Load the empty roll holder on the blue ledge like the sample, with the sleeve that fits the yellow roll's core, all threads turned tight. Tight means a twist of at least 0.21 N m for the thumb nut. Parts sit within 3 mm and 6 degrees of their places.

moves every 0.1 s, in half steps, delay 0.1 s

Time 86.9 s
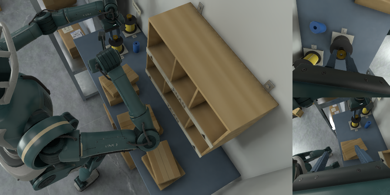C563 R458687383474582551589500545082e502695310 L461737458500600500404500474027e389691438

L497500496500610500500
L497500496500570500500
hold
L496500495500504500500
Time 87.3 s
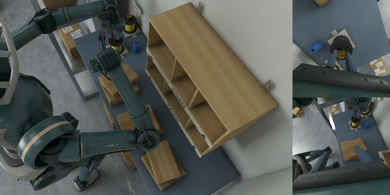C563 R458687383474582551589500545082e502695310 L461737458500600500406500535027e389690438

hold
hold
L496500495499494502511
L496500495499482502500
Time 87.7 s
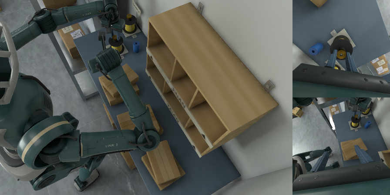C563 R458687383474582551589500545082e502695310 L461737458501600500406500535028e389690438

L498498499500448500500e501510498
L502500501500414500500
L502502501500396500500
L500500500500394500500
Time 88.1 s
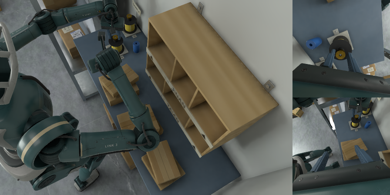C563 R458687383474582551589500545082e502694310 L461737458500600500400500491038e389692438

L498500499498394499500
L500500500498394499500
L499500502500394500500
L500500500499394502500
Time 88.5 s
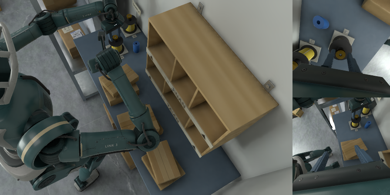C563 R458687383474582551589500545082e502694310 L460737458501600500435500424038e389693438

L500500500499392502500
L500500500500394500500
L500500500500394500500e502512496
L500500500500394500500
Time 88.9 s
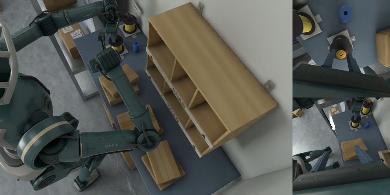C563 R458687382474582551589500545082e502695310 L460737458500600500507500400038e389694437

L500502500500394500500
L500500500500394500500
L500500500499394502500
L501500498499394502500
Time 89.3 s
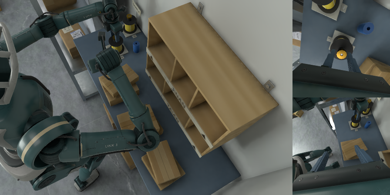C563 R458687383474582551589500545082e502695310 L460737458500600500575500434038e390696436

L501500498500394500500
L498502499500394500500e503516495
L499500502499394502500
L500500500499394502500
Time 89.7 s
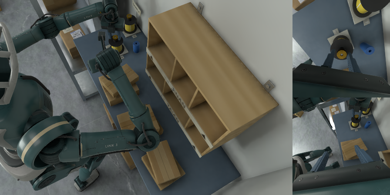C563 R458687383474582551589500545082e502695310 L460737458500600500600500496038e390697435

L500500500500392500500
L499502497500400500462
L500500500499430502500
L501500498499474502500
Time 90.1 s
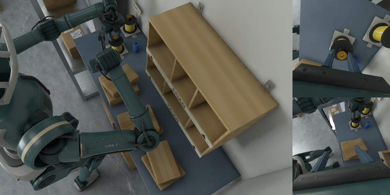C563 R458687383474582551589500545082e502695310 L460737458500600500575500566034e391699434

L496500498500534500500
L496500498500584500500
L496500498500608500500
L496500498500614500500
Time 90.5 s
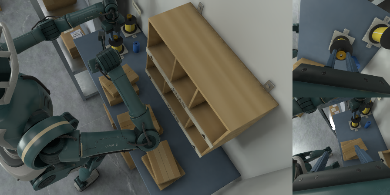C563 R458687383474582551589500545082e502695310 L461737458500600500589500545029e391698435

L496500498500614500500e498496504
L496498498500614500500
L496498498500614500500
L496498498500616500500
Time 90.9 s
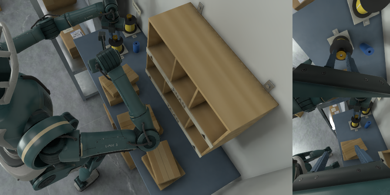C563 R458687383474582551589500545082e502694310 L461737458500600500594500467029e390696436

L496498498500616500500
L496498498500616500500
L496498498500614500500
L496498498502614501500
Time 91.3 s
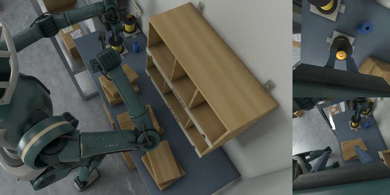C563 R458687383474582551589500545082e502694310 L461738458501600500540500408029e390694437

L496498498502614501500
L496498498500616500500
L496498498500616500500e501498503
L496498498500616500500
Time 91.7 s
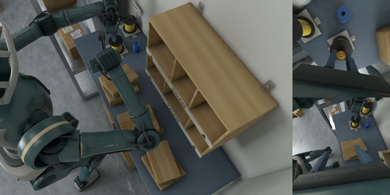C563 R458687383474582551589500545082e502694310 L461738458501600500461501408029e389693437

L498498499500614500500
L499498497500616500500
L499498497502616501500
L497498496502608501500
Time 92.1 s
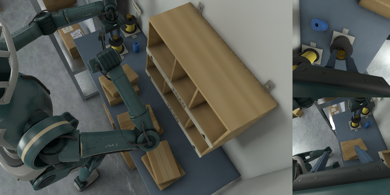C563 R458687383474582551589500545082e502694310 L461738458501600500411501455027e389692438

L497498496499572502500
L496498498499532502500
hold
hold
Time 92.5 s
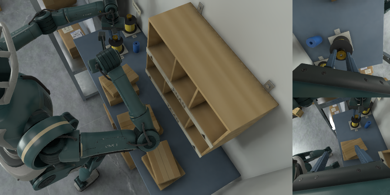C563 R458687383474582551589500545082e502694310 L461738458500600500400500504029e389691438

L497498501500548500500
L497498501500590500500
L497500501500610500500
L497500501500604500500
